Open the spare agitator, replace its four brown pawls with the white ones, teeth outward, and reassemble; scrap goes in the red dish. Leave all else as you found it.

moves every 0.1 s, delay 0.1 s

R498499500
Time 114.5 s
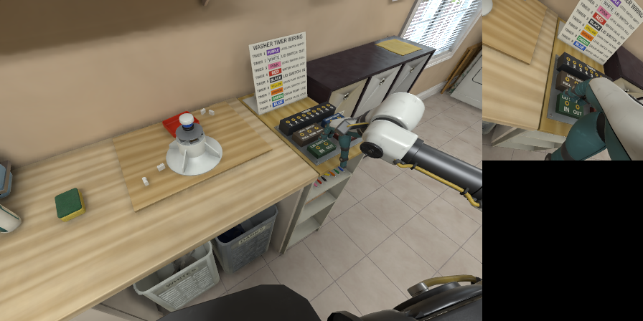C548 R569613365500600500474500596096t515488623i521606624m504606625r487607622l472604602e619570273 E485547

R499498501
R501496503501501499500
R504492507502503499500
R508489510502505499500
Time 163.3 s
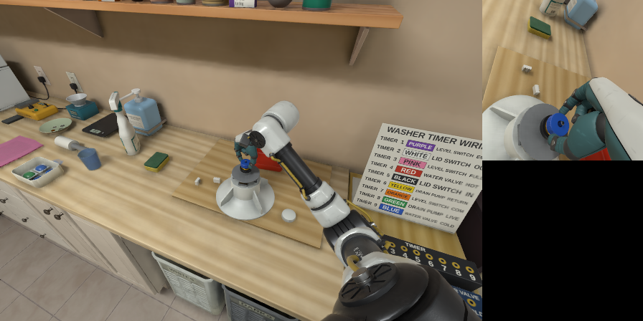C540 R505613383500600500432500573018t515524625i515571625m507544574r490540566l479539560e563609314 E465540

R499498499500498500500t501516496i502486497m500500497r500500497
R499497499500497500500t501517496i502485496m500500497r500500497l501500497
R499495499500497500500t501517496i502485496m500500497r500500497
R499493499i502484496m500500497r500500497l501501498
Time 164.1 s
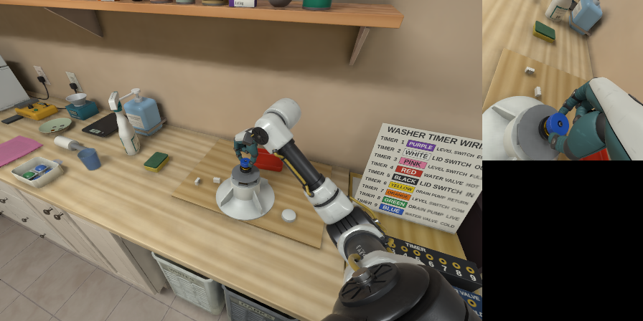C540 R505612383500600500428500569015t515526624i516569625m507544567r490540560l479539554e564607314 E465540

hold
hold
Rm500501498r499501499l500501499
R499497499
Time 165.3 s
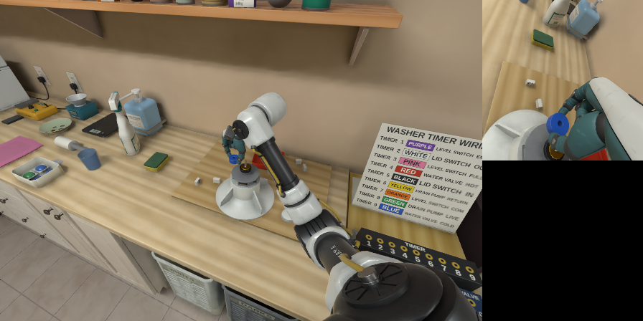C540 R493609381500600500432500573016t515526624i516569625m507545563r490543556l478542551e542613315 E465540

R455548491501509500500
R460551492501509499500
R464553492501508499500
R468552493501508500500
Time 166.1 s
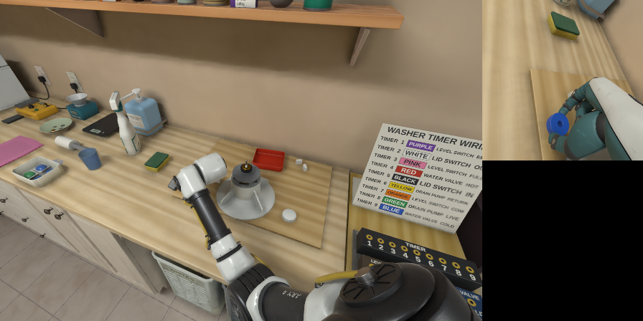C540 R464648376501600499448501586016t515526624i516569625m507545563r490543556l478542551e509626289 E465540

R500505499
hold
hold
R500497498t501513497i501487497
R500496498t500505499i500495499
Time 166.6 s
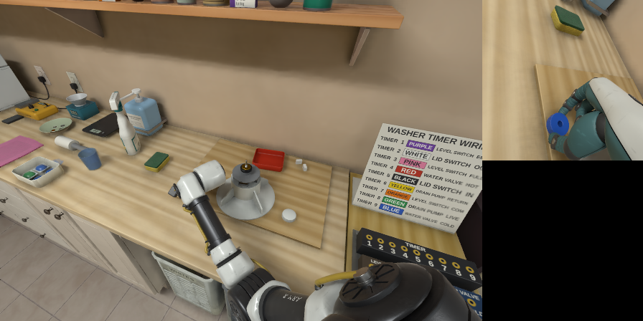C540 R464651376500600500449500586016t515526624i516569625m507545563r490543556l478542551e510626288 E465540

Rt500499500i500501500
Rt500497500i501503500
Rt500495500i501505500
Rt500491500i500507500m500499505r500499502l500500502
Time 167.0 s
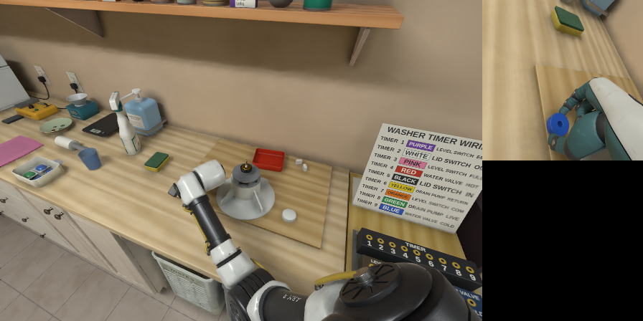C540 R464651376500600500449500586020t515524624i516572625m507545563r490543556l478542551e509626288 E465540

Rt500494500i500504500m500498507r500498506l501498505
Ri499501500m500498507r500499504l501496505
R500497499t500497500i500502500m500500506r500497504l501498505
R500492499t500497500i500503500r500498504l500500503
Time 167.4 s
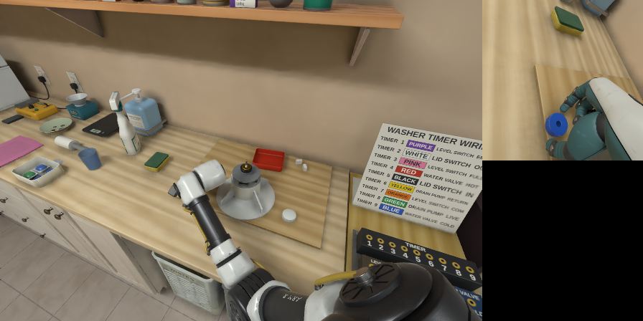C540 R464651376500600500449500586028t515517624i515577625m507543569r490542560l478540555e509626288 E465540

R500484499m499501503l500500503
R508473500500500501500r500500502
R520462502499500502500m500500501r500500502
R532457505498500504500
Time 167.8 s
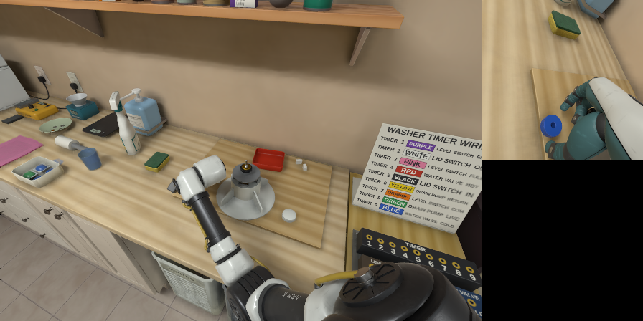C540 R466643377499600500449500586032t515514624i515579625m506544574r490539565l478539559e512626292 E465540

R540455506497500505500r500501501
R544456506496500505500
R545455506497500505500
R544456506497500505500
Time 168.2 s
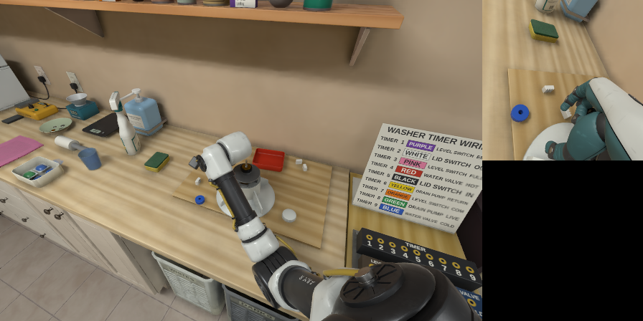C540 R480628379494600497449500586032t515514624i515579625m506544574r490540566l478539559e526624301 E465540

R544456506497500505500
R540461506497500504500
R534469504497500503500
R524482502
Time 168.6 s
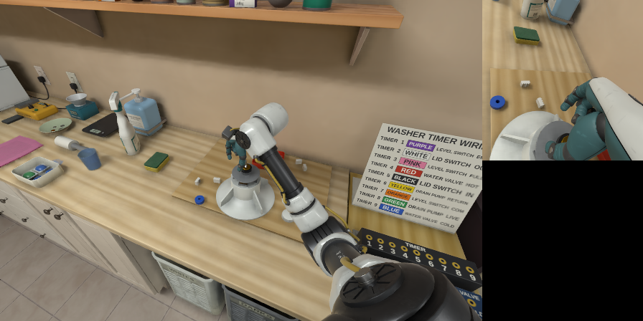C540 R498611382487599493449500586032t515514624i515579625m506544574r490540566l478539559e554612314 E465540

R514493501
R505500500500500501500
hold
hold
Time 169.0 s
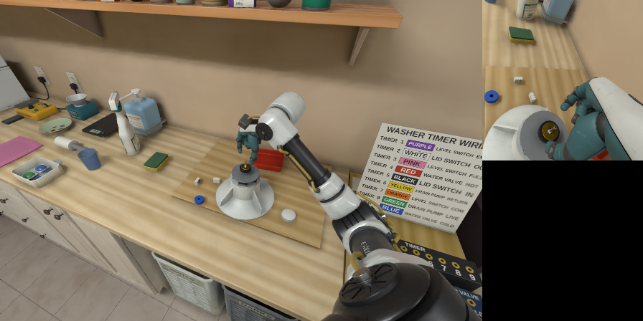C540 R505607383486599491449500586032t515514624i515579625m506544574r490540566l478539559e568604316 E465540

hold
hold
R500502500
R501506500500499500500
R500510500
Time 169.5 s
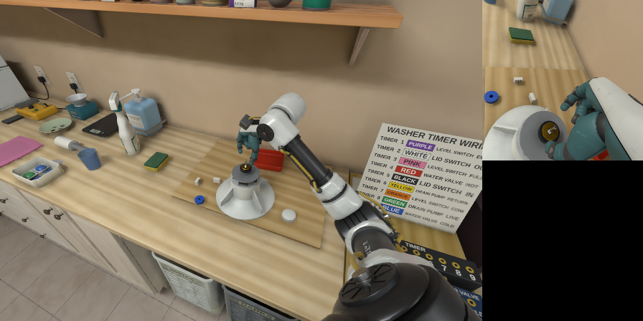C540 R505607383485599491449500586032t515514624i515579625m506544574r490540566l478539559e569604315 E465540

R500511500
R499512499
R499512499
R499512499
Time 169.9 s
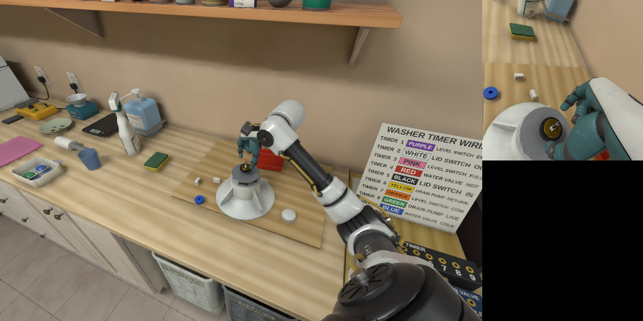C540 R505613384485598491448500586032t515514624i515579625m506544574r490540566l478539559e569606313 E465540

R499511499
R499509499
R499505499t500505500i500495500
R499502499
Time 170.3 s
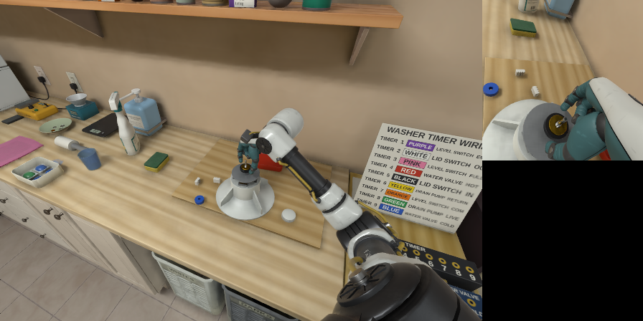C540 R505618384485599491448500586032t515514624i515579625m506544574r490540566l478539559e569607311 E465540

R499501499t500505500i500495500
Rt500504500i500495500
Rt500504500i500495500
Rt500504500i500495500
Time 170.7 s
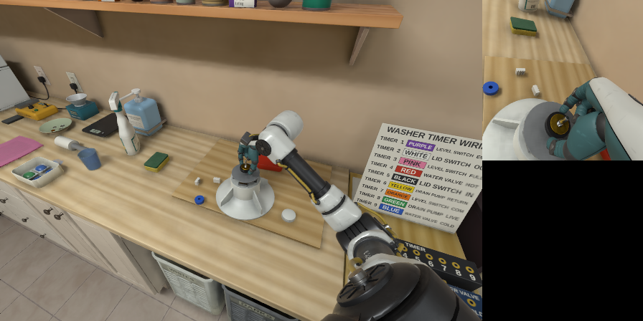C540 R505619384485598491448500586024t515520625i515573625m506544574r490540566l478539559e569608311 E465540

Rt500502500i500498500
Rt500506499i500494499m500500499r500500499l501500499
R500494499t501510498i501490498m500500497r500500497l501500497
R500486499t501511497i501489497
R499477499t500513497i501487497m500500497r500500497l501500497
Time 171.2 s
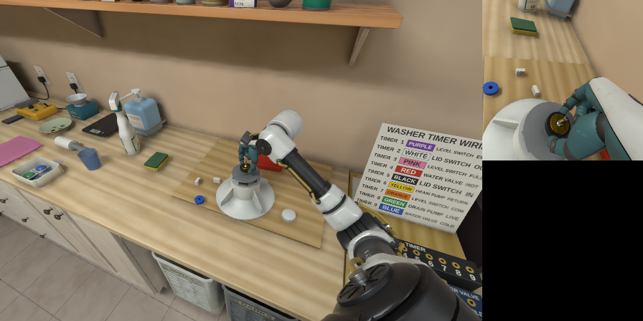C540 R505617384485598491448500586020t516522624i515571625m507544572r490540563l479539557e570607312 E465540

R499470499m500500497r500500497
R493471498m500500497l501501498
R483479496t501512498m500500497r500500497l500500498
R469493493
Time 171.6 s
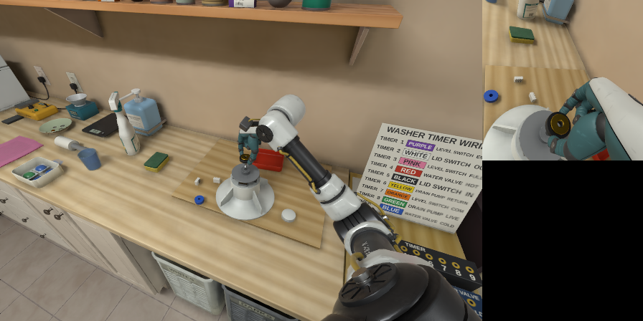C540 R504607384485599491448500586020t515522624i515570625m507544568r490540561l479539555e568604315 E465540

R456508491m500500497r500501497l500500498
R447521490
R445531490m500500497
R448538490m500501498r499501499l500501499
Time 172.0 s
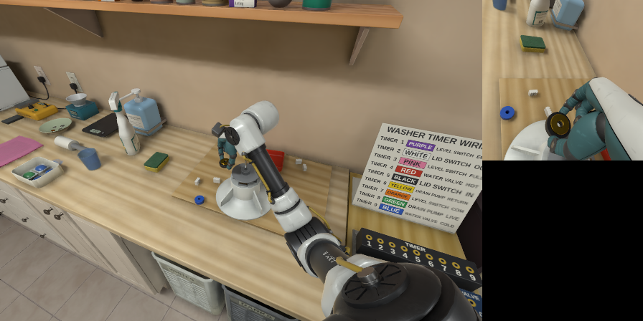C540 R483615380485598491448500586020t515522624i514570625m507544565r490541558l479539552e533618310 E465540

R453544490
R460547491
R470547493m500501499r500501499l500501499
R481541495
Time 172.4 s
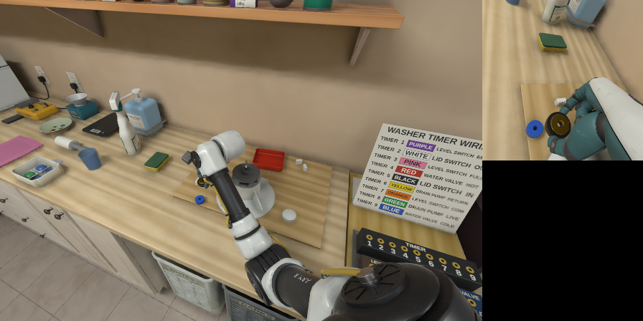C540 R466634377485598491448500585021t515522624i514570625m507545563r490542557l478541551e516624298 E465540

R491530497
R496517498
R499507498
hold
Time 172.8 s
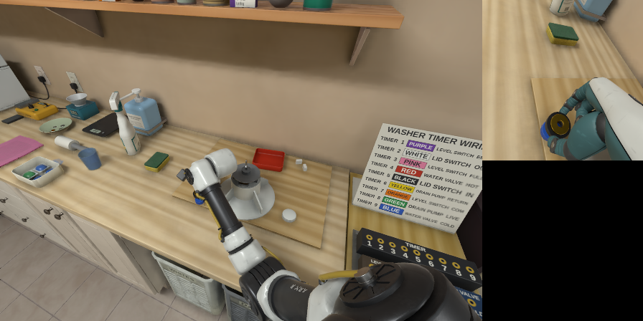C540 R464643376485598491448500585021t515522624i514570625m507545563r490542556l478541551e515626294 E465540

hold
hold
R500501500500501500500
R500504500
R500507500
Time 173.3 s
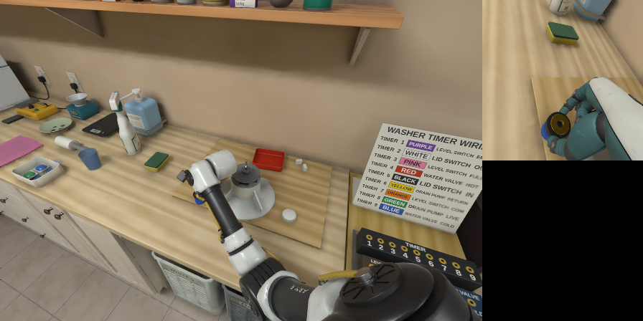C540 R464644376485598491449500586021t515522624i514570625m507545563r490542556l478541551e516626294 E465540

R500507499
R500506498
R499504498
R499502499
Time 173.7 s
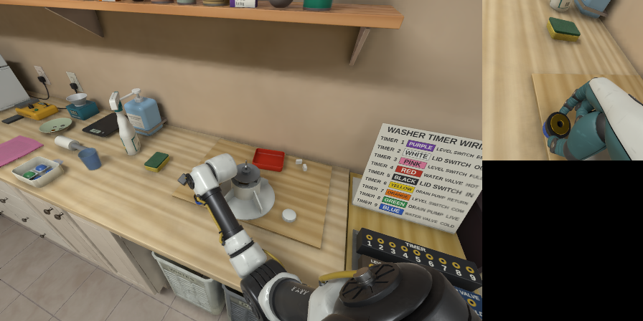C540 R464648377485598491449500586021t515522624i514570625m507545563r490542556l478541551e516626293 E465540

R500501499
hold
Rt500513498r500501499l500501500
hold
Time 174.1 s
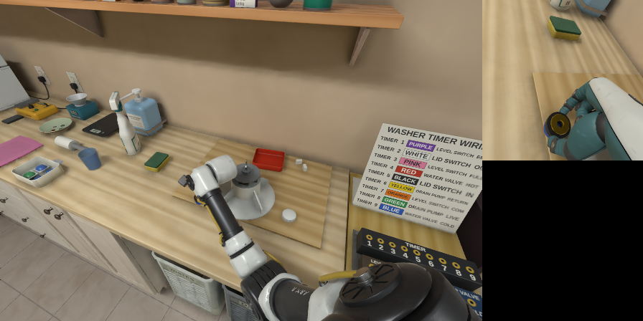C540 R464649377485598491449500586021t515522624i514570625m507545563r490542556l478541551e516627292 E465540

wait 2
Rt500506499i501494499
R499497499t501500500i500499500
Rt500498500i500502500
Rt500496500i500504500
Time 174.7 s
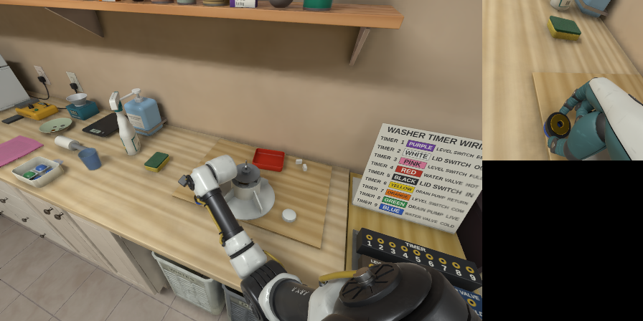C540 R464648377485598491449500586023t514521625i514571625m507545563r490543556l478542551e516627293 E465540

R500498498t500493500i500507500m500499503r500499502l500499502
Rm500499506r500496503l500499503
Rt501497500r500498506l501498505
Rt501500500i501501500m500500506r500499504l501497504
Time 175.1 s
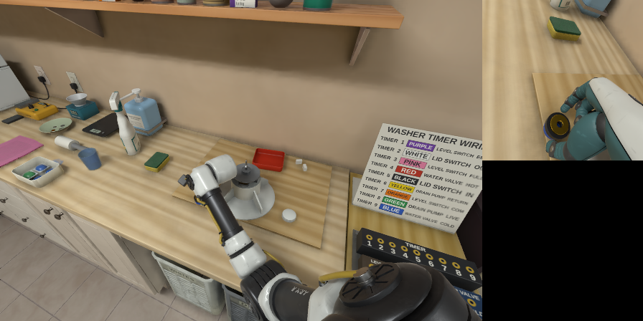C540 R464648377485598491449500586031t514515625i514578625m507544566r490541557l478541553e516627293 E465540

R500497499m500500505r500500503l501498503
R500491499m500499505r500500502l501500504
R501483499r500500502
R508472500r500500502l500500502
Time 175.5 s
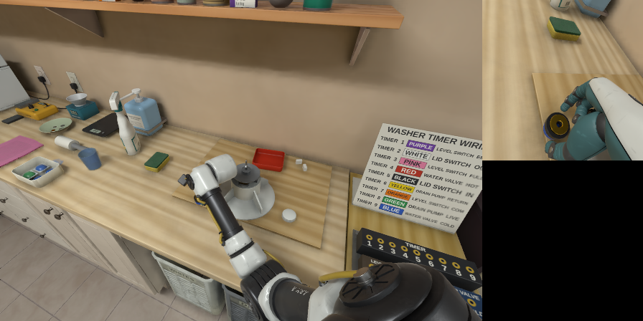C540 R464647377485598491449500586032t515515625i515579625m507544573r490540562l479539558e516626293 E465540

R517463501t500501500r500500503
R530457504500500501500t500505499i500495499m500500499r500500502
R541456506t500503500i500497500m499500500
R547457506t500504500i500496500
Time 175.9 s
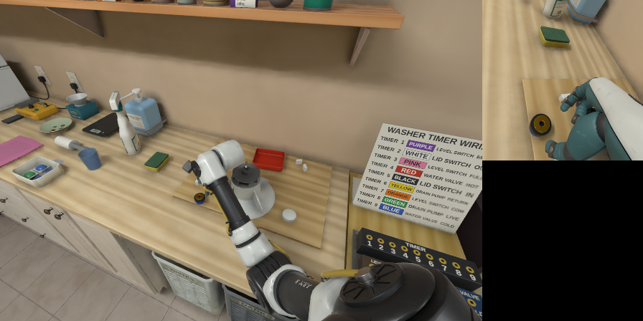C540 R473632378484598491449500586027t515517624i515576625m507543574r490540566l478539560e527624302 E465540

R546458506t499500500i500500501m500500501
R545458506499500501500
R543460505t500499500
R540465504
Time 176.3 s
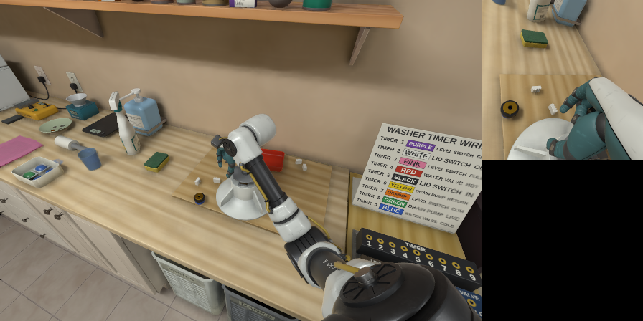C540 R490617381484598491449500586026t515518624i515575626m506543574r490540566l479539560e545617310 E465540

R534472504
R523485502
R513496501
hold
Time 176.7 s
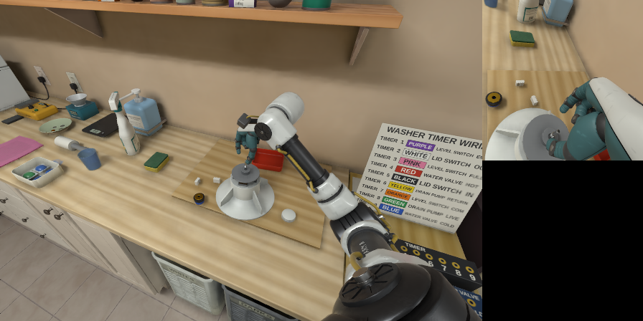C540 R504606383484598490449500586027t515518624i515575626m506543574r490540566l479539560e568604316 E465540

hold
hold
hold
R500499499
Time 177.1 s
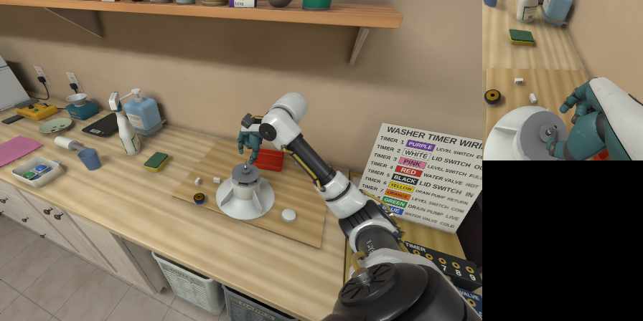C540 R505607383483598490449500586027t515518624i515575626m506543574r490540566l479539560e570602315 E465540

hold
hold
R499504500
R499511500
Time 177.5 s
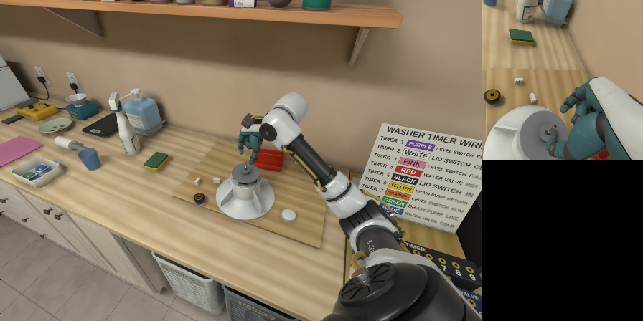C540 R505607383483598490449500586027t515518624i515575626m506543574r490540566l479539560e571602315 E465540

R499514500500499500500
R499514499
R499514499
R499514499
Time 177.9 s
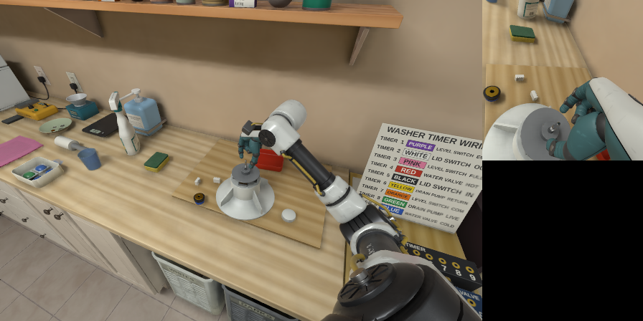C540 R505613384483598490448500586027t515518624i515575626m506543574r490540566l479539560e571604313 E465540

R499514499
R499513499
R499510499
R500506499t500505500i500493500
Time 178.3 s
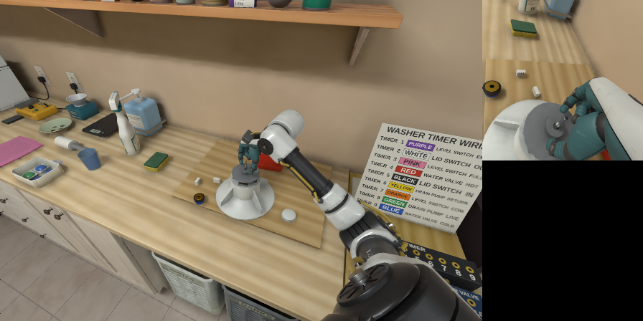C540 R505619384483598490448500586027t515518624i515575626m506543574r490540566l479539560e571607311 E465540

hold
R499500499t500505500i500493500
Rt500504500i500493500
Rt500504500i500493500
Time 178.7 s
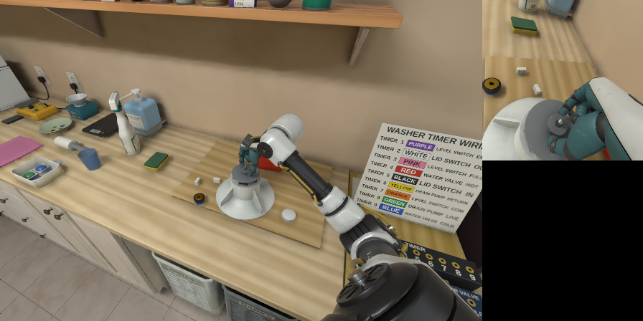C540 R505621384483598490448500586019t515523624i515569626m506543574r490540566l479539560e571608310 E465540

Rt500505500i500498499
Rt500506499i501491498m500500499
Rt501512497i502485496m500500497r500500498l501500498
R499495498t502517495i503480494r500500497
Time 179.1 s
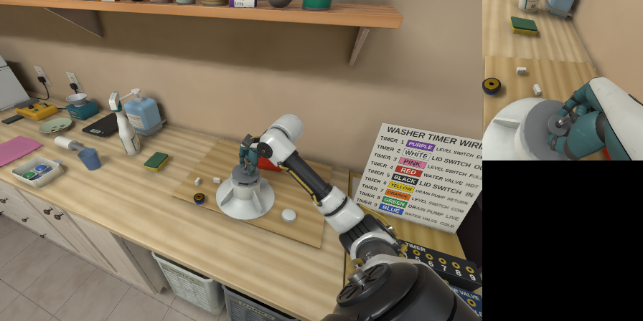C540 R505621384483598490448500586015t515524625i515566626m506543574r490540566l479539560e571608310 E465540

R499487498m500500497r500500497l501500497
R500478499t501517495m500500497r500500497
R500471499m500500497r500500497l501500497
R500466498m500500497r500500497
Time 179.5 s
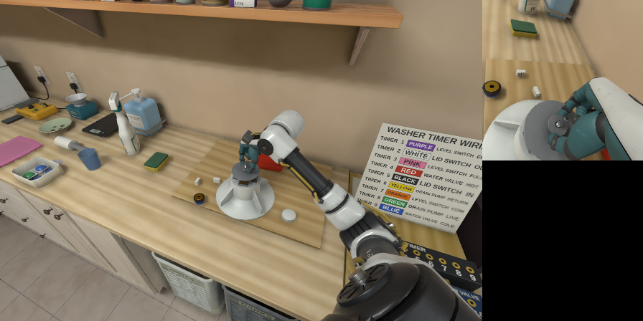C540 R505616384483598490448500586014t515525624i516565626m506544570r490540562l479539556e571605312 E465540

R500462499500501500500
R504464502500504500500m500500497r500501497l500500498
R512471506500509500500
R522483510500516499500m500500497l500501498
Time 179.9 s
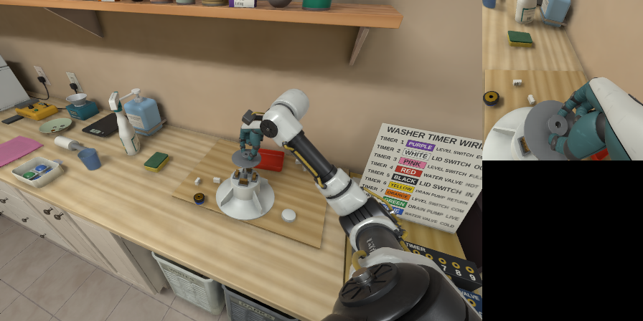C540 R506603384483598491450500587014t515525624i516565626m507544567r491540559l479539554e571600317 E465540

R530499514500523500500
R534512514500527500500m500501498r499501499l500501499
R535519513500529500500
R533523509500529500500
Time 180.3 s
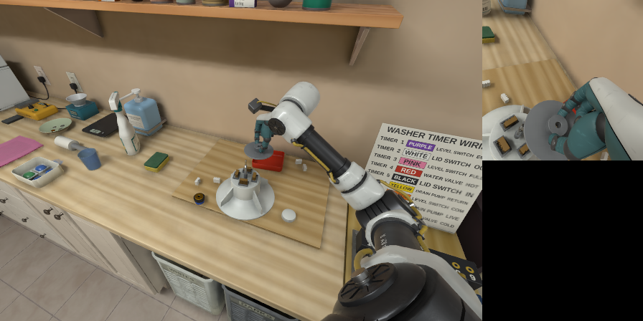C540 R517602390481598496478500598015t515525624i516565626m507544564r490541557l479540552e579594315 E465540

R531527505500530500500t502517496m500501499r500502499l500501499
R529529502500530499500
R528531499500530499500
R527532496500529500500
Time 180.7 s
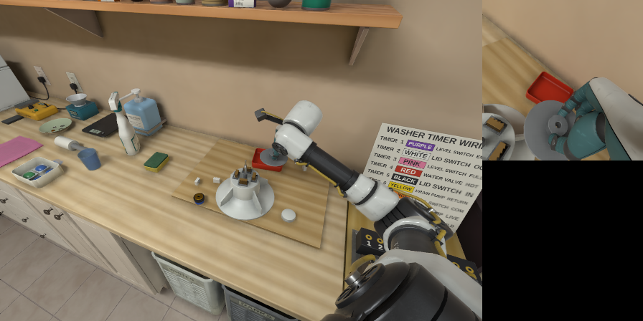C540 R532615394481598504526500597015t515525624i516565626m507545562r490543556l478541551e584597308 E465540

R526534494500529500500
R525535493500529499500
R524535492500530499500
R522535491500528500500
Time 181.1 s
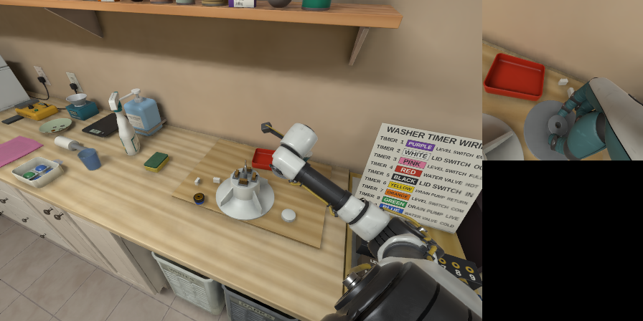C540 R542627392484598511558500581015t515525624i516565626m507545562r490543556l478541551e582605304 E465540

R521535492500526500500
R517533493500520499500
R512529495500512499500
R506523497
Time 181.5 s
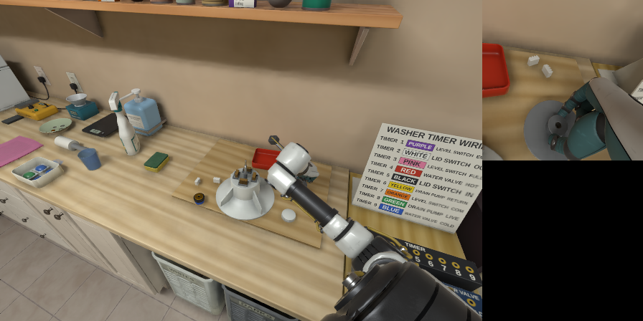C540 R552642390489598516584500555015t515525624i516565626m507545562r490543556l478541551e575614299 E465540

R502514498500501500500
R500507499
R499502499
hold
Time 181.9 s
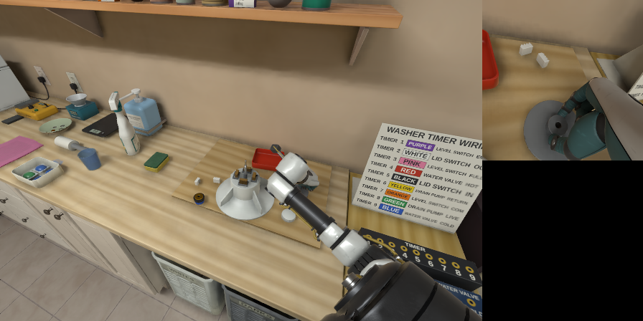C540 R554650389490598516586500551015t515525624i516565626m507545562r490543556l478541551e573617296 E465540

hold
hold
R499497500t501509498i501491497
R499496500t500501500i500499500
Rt500498500i500502500
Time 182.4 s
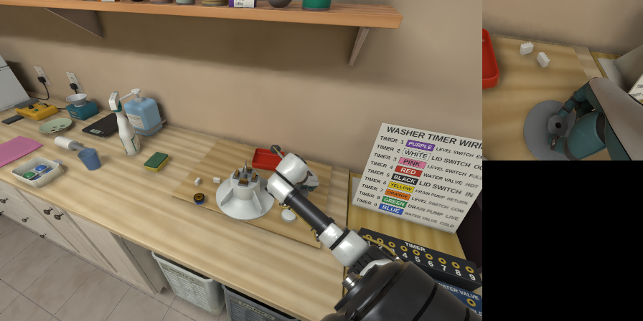C540 R554650389490598516586500552017t515524624i516566626m507545562r490543556l478541551e573617297 E465540

R499497499t500496500i500504500
Rt500492500i500510500m500499503r500499502l500499501
Ri500509500m500499506r500497503l501497503
Rt500499500i500504500r500498506l500498505
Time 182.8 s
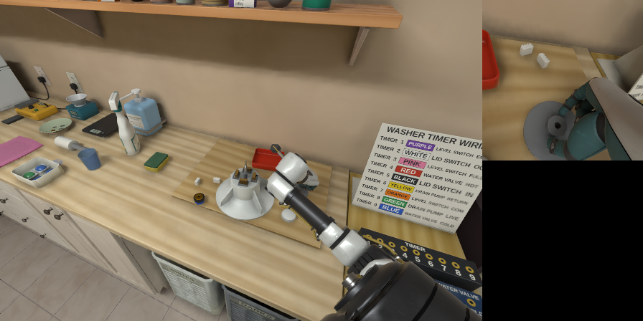C540 R553649389490598516586500552028t515517625i516575626m507544566r490541558l478540552e573617297 E465540

Rm500500506r500499504
R499492499i499499499m500500505l500500502
R498485499t500503500i499497499m500499505r500500505l501500504
R494478498496494497500t500505499i500494499r500500504
